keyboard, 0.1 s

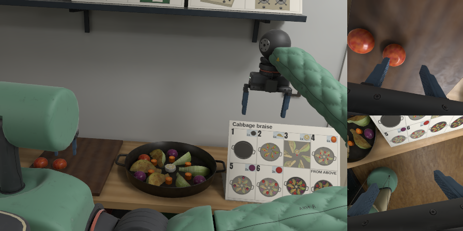R 300 325 914, 0 100 0, 100 0 -9, 110. L -413 624 1139, 1 100 0, 99 -1 16, 61. Camera 705, 2 36 93, 100 -5 0

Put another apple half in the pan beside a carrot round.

L> a6 f5 s1
